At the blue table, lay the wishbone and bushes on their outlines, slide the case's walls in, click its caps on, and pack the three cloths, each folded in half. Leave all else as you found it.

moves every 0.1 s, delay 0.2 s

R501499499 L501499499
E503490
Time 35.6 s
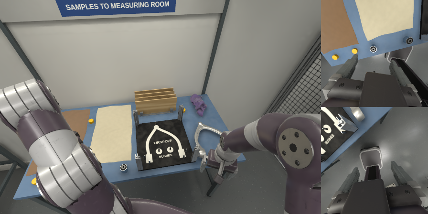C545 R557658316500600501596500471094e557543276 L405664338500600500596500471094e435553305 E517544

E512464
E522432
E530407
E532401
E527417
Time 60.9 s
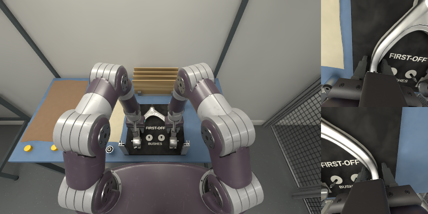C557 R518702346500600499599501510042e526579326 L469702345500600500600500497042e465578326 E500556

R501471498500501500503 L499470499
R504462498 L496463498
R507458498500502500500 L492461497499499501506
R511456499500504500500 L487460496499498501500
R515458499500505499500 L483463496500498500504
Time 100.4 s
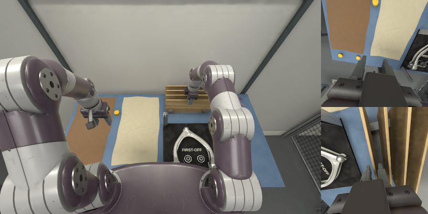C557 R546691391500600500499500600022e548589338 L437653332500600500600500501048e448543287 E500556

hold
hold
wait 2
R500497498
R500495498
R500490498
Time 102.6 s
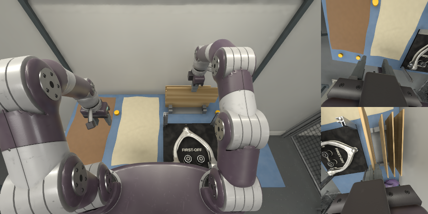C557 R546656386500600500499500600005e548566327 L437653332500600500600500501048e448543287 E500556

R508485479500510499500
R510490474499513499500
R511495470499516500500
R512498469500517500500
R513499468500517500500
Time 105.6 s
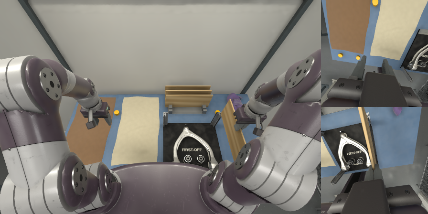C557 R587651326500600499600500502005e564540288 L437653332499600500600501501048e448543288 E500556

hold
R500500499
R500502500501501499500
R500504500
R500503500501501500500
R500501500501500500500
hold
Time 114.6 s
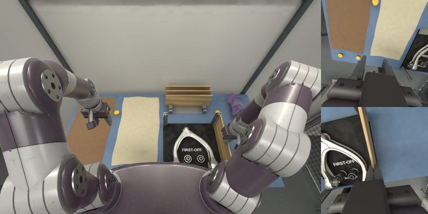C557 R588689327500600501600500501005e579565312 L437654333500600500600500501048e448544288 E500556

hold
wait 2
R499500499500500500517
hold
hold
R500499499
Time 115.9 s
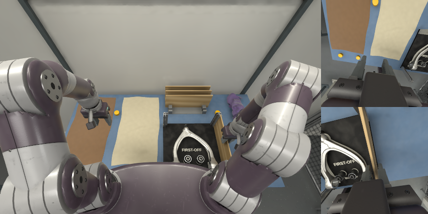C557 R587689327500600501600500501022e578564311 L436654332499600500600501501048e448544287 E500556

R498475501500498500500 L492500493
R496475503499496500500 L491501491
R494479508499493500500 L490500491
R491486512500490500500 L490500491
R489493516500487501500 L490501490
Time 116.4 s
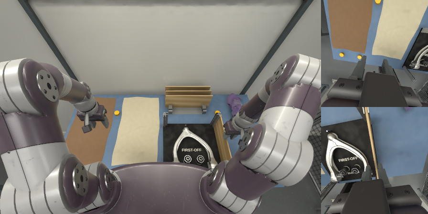C557 R586678328501600500600499505022e574557306 L433655329500600500600500501048e447544287 E500556

R487497519500484501500 L490501490
R486499520500483500500 L489501490
R486499520500483500500 L489500490
R486499520500483500500 L489500489
R486499520501483500500 L489500489500500500500
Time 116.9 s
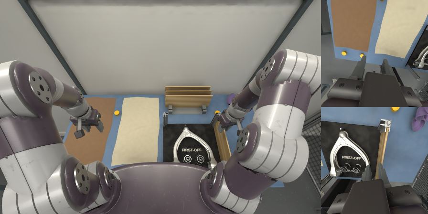C557 R580675337501600500595499531022e569555309 L427656325500600500600500501048e445544285 E500556

R486499520501483501500 L489501490
R486499521500483501500 L489501490
R486499520500483500500 L489501490
R486499520501483500500 L489500490
R486499520501483500500 L489500490
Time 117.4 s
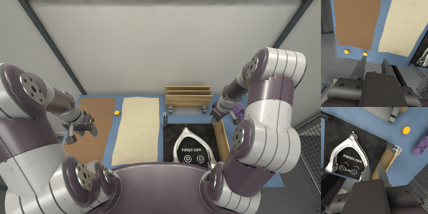C557 R572675349500600499581500559022e564558314 L422656320500600500600500501048e443544283 E500556

R486499521500483500500 L489500489500500500500
R486499520500483501500 L489501489
R486499520501483501500 L489501490
R487499521501483500500 L489500490
R486499520500483500500 L490500490
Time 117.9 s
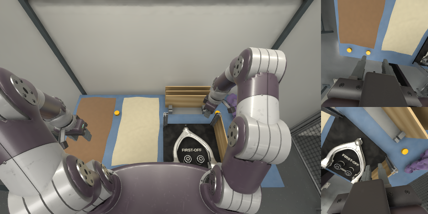C557 R565675360500600500558500582022e559561319 L416657314500600500600500501048e441544281 E500556

R486499520500483500500 L489500489
R486499520501483501500 L489501489
R487500520501483501500 L489501490
R487500520501484500500 L490500490
R487501521500486500500 L490500490
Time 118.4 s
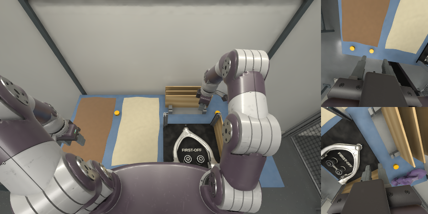C557 R557675371500600500530500596022e554565324 L410658309500600500600500501048e439544279 E500556

R488501522500487500500 L491500491
R490503523501490500500 L492500492
R490505524501492501500 L493500493
R492507524501495501500 L494500493
R493507524501496500500 L494500494
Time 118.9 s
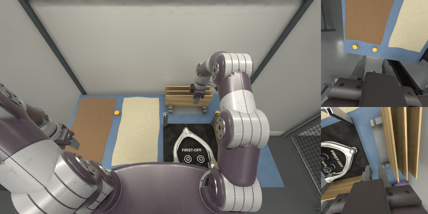C557 R551676383501600500507500600022e550572330 L405658305500600500600500501048e436544278 E500556

R493508524501497500500 L494500494
R493509522500497500500 L495500494
R495509518 L496500495
R497509515501499500500 L496499495
R499509510 L497499496
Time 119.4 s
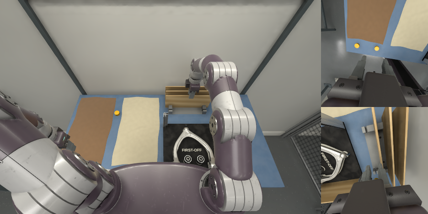C557 R546680396501600499500501600022e548585337 L402659302500600500600500501048e435544277 E500556

R500508506 L498499496
R501505503 L499500497
R501503501
L500499499
hold
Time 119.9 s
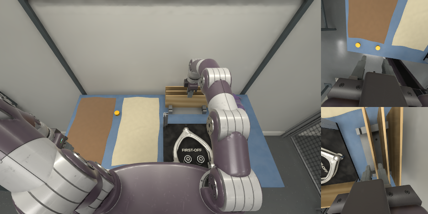C557 R546685400501600500499500600022e547593340 L400659301500600500600500501048e434545277 E500556

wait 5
R501499499
hold
hold
R501500498
hold
R501501499
R501503499
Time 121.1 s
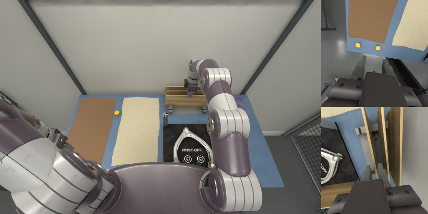C557 R546685400501600500499500600022e548593340 L400659301500600500600500501048e434545277 E500556

R501507499
R501509499500499501500
R501511499
R501510499
R500508499
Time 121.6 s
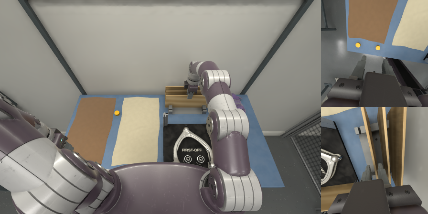C557 R546688400500600500498500600022e548596340 L400659301500600500600500501048e434545277 E500556

R500505500
hold
hold
hold
R501499498500500500478
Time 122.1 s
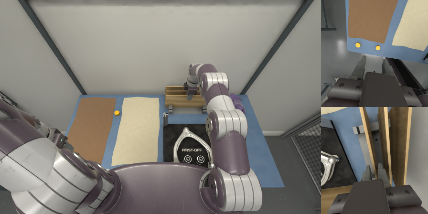C557 R546692400500600500498500600022e548599341 L400659301500600500600500501048e434545277 E500556

hold
hold
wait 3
R500497498
R500495498
R500490498
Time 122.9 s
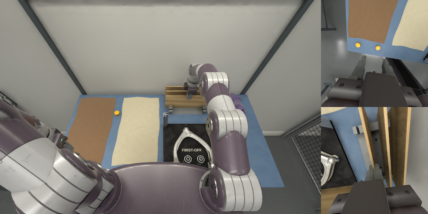C557 R546692400500600501499499600005e548599341 L400659301500600500600500501048e434545277 E500556

R501486498
R501483498
R500481498
R500479497
R500477495
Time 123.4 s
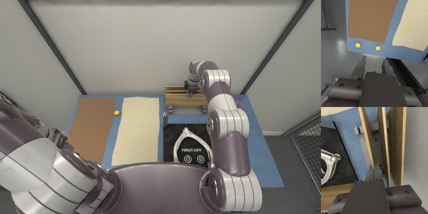C557 R546687400500600500499500600005e548595340 L400659301500600500600500501048e434545276 E500556

R501475492499500500500
R501472490
R501469488
R500467486
R500466485
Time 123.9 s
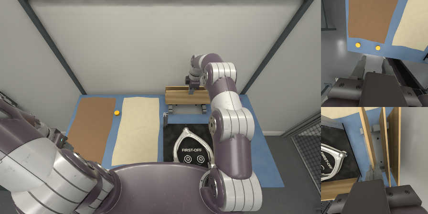C557 R546675397500600499498501600005e548584337 L400659301500600500600500501048e434545277 E500556

R500466484
R501468485
R500468485
R498472483500503500500
R496477482500506500500
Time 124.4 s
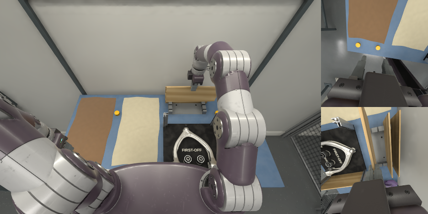C557 R546659390500600500498500600005e548568329 L400659301500600500600500501048e434545277 E500556

R493483480499509500500
R490490478499512500500
R487495477500515500500
R486497476500517500500
R486498476499517500500
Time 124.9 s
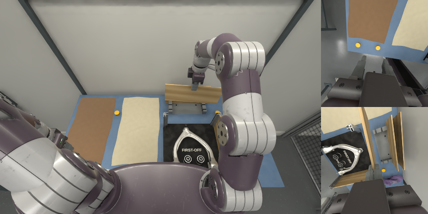C557 R543649380500600499511501599005e547557321 L400659301500600500600500501048e434545277 E500556

R486499476499517500500
R486499476500517500500
R486499476500517500500
R486499476499517500500
R486498477499517500500
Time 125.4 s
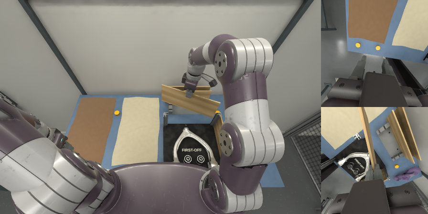C557 R536648368500600500542500591005e543551313 L400659301500600500600500501048e434545277 E500556

R485499476500518500500
R485499476500517500500
R484499476500517500500
R485499477499517500500
R485499478499517500500
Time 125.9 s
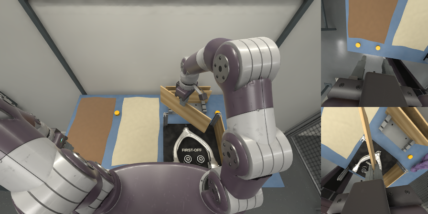C557 R528649356500600500569500573005e540546305 L400659301500600500600500501048e434545277 E500556

R485498478500517500500
R484499477500517500500
R484499476500518500500
R484499477499517500500
R485499478499517501500
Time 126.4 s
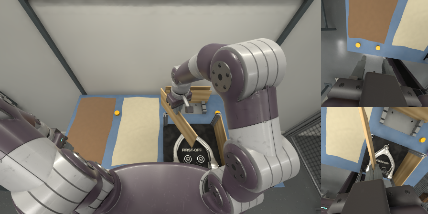C557 R519649345500600500588500547005e536543298 L400659301500600500600500501048e434545277 E500556

R485499478500517501500
R487500479500516500500
R489501481500513500500
R492503483500510500500
R495504487500507500500
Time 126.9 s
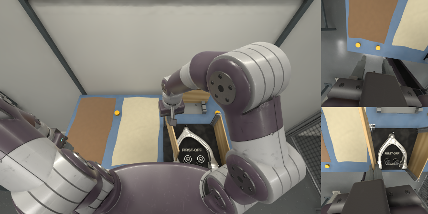C557 R511649333500600500598500517005e534541292 L400659301500600500600500501048e434545277 E500556

R498504489500505500500
R500505491500504500500
R500504493500503500500
R500503495500502500500
R501501496
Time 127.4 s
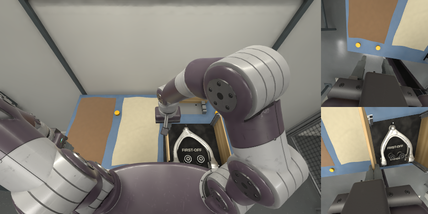C557 R508652326500600500600500504005e532541289 L400659301500600500600500501048e434545277 E500556

R501500498
hold
hold
hold
R501500501 B498500500
R501500504 B494500500
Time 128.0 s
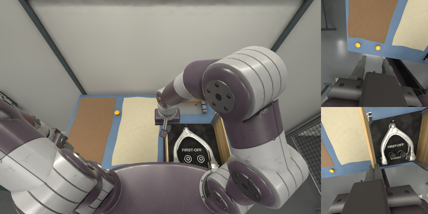C557 R508653325500600500600500502005e532541289 L400659301500600500600500501048e434545277 E500556

R501499508 B491500500
R501498509 B489500500
R501498509 B489500500
R501499508 B490500500
R501499506 B493500500
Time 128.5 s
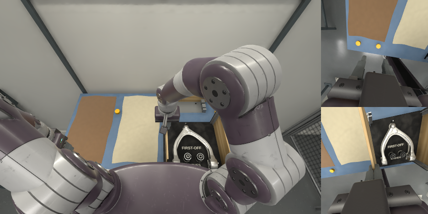C557 R508653329500600500600500502005e531542292 L400659301500600500600500501048e434545278 E500556

hold
hold
R501499501500501500500
hold
hold
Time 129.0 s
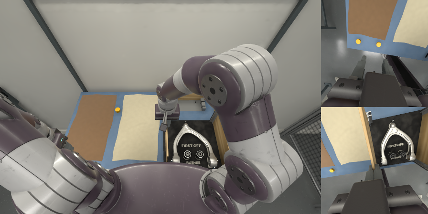C557 R508653331500600500600500502005e531543293 L400659302500600500600500501048e434545277 E500556

hold
R501501499
R500503499501500500500
R500504500
R500503499501500501500
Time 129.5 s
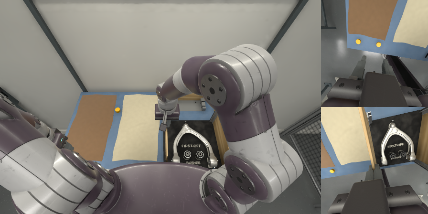C557 R507653331501600500600499501005e531543293 L400659302500600500600500501048e434545277 E500556

R501501499
hold
hold
hold
hold
R501500500
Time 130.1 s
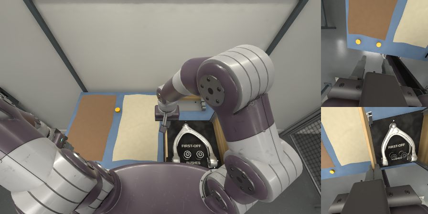C557 R507655331500600502600500501005e531543294 L400659301500600500600500501048e434545277 E500556

R501501500
R501502500
R501503500
R501504499
R501504499
R501504499
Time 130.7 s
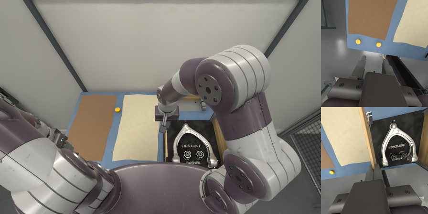C557 R507656332500600502600500501005e530544294 L400659301500600500600500501048e434545277 E500556

R501504499
R501504499
R501504499
R501504499
hold
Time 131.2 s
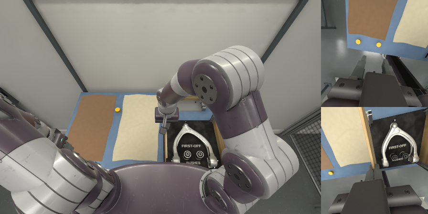C557 R507659331500600502600500501005e529545296 L400659301500600500600500501048e434545277 E500556

R501500500
hold
R501499499
hold
R501500499
R501502499
R501503499
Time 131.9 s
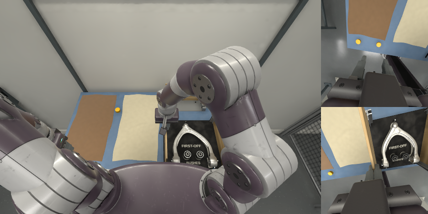C557 R507660331500600502600500501005e529546297 L400659301500600500600500501048e434545277 E500556

R501504500
R501504500
R501504499
R501505499
R501505499
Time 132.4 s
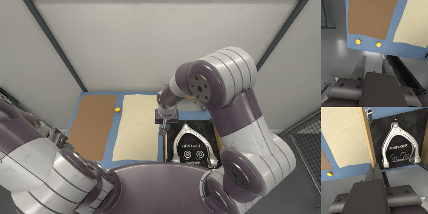C557 R507662332500600501600500501005e528547298 L400659301500600500600500501048e434545277 E500556

R501504499
R501504499
R501504499
R501504499
R501505499
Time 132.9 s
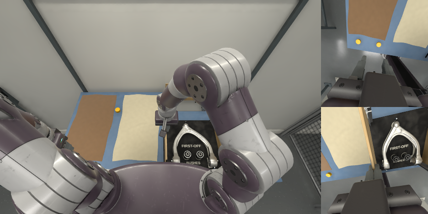C557 R507665331500600501600500501005e527549300 L400659301500600500600500501048e434545277 E500556

R501505499
R501504499
R501504499
R501505499
R502505499
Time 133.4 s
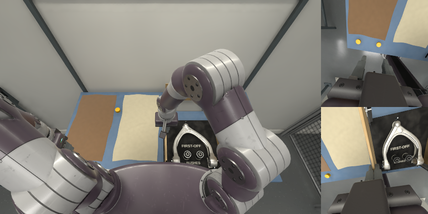C557 R507668331500600502600500501005e526551301 L400659301500600500600500501048e434545277 E500556

R502504499
R501504499
R501504499
R501504499
R501505499
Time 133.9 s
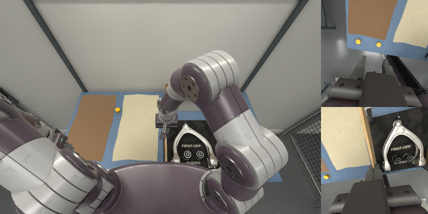C557 R507671331500600502600500501005e525553303 L400659301500600500600500501048e434545277 E500556

R501505499
R501504499
R501504499
R501504499
R501505499
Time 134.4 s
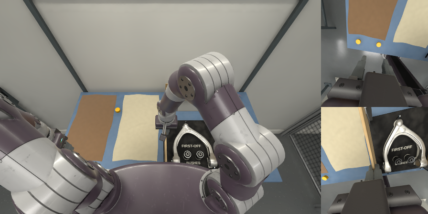C557 R507674331500600502600500501005e524555305 L400659301500600500600500501048e434545277 E500556

R501505499
R501504499
R501504499
R501504499
R501504499
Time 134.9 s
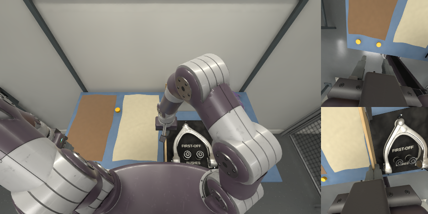C557 R507677331500600502600500501005e523557306 L400659301500600500600500501048e434545277 E500556

R501504499
R501505499
R501505499
R501504499
R501504499
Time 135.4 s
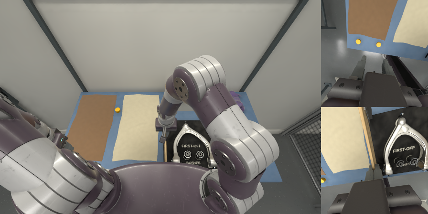C557 R507680331500600502600500501005e522559308 L400659301500600500600500501048e434545277 E500556

R501504499
R501505499
R501505499
R501504499
R501504499
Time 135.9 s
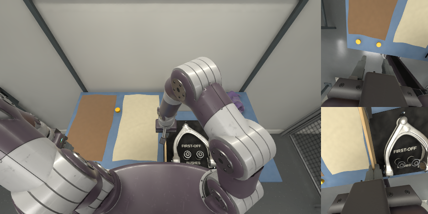C557 R507683331500600502600500501005e521561309 L400659301500600500600500501048e434545277 E500556

R502505499
R502505499
R501504499
R501504499
R501504499
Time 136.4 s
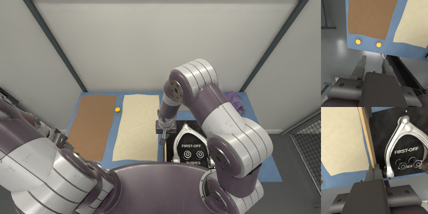C557 R507686332499600502600500501005e520564311 L400659301500600500600500501048e434545277 E500556

R501505499
R501505499
R501504499
R502503499
R501502499
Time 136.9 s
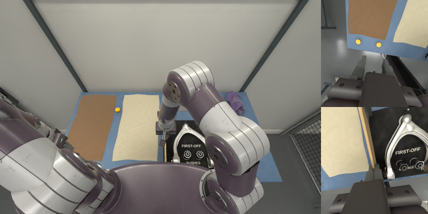C557 R507689331500600502600500501005e519566312 L400659301500600500600500501048e434545277 E500556

hold
hold
R501499500
hold
hold
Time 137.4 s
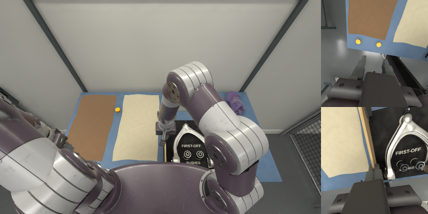C557 R507690332500600502600500501005e519567313 L400659302500600500600500501048e434545277 E500556

hold
hold
R501500499500500500517
hold
hold
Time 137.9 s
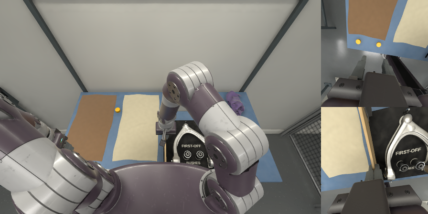C557 R507690332500600502600500501005e519567312 L400659301500600500600500501048e434545277 E500556

R501499499
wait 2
R501497499 Le504504497
R502493499
R502485498
R501477499
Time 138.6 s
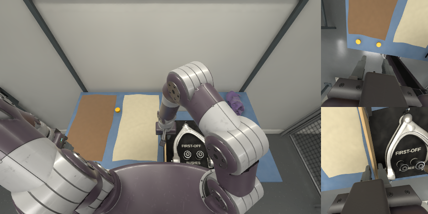C557 R507689332500600502600500501022e519566312 L400658301500600500600500501048e435544277 E500556

R502475501499498500500
R505475505499496500500
R508481510499492500500
R511488514499489500500
R514494518500485499500
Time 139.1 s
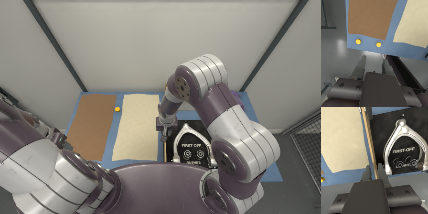C557 R508677333500600501600500504022e523557307 L400657302500600500600500501048e435544277 E500556

R516499521500483499500
R516501522500483500500
R516501522500483500500
R516500522501482500500
R516500522501482500500
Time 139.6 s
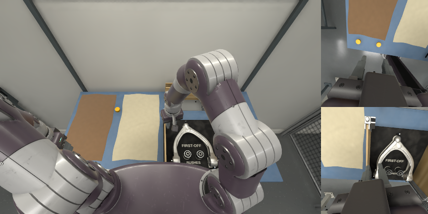C557 R515675342500600500595500530022e529557311 L400657301500600500600500501048e435544276 E500556

R517500522500482500500
R517500521500483500500
R516500521501483500500
R516500522501482500500
R516501522501482500500
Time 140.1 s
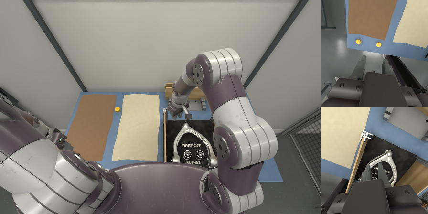C557 R523675355500600500580500559022e534560317 L400657301500600500600500501048e435544276 E500556

R516500521500483500500
R516500522501483500500
R516500522501482500500
R516500521501482499500
R516500521501482499500
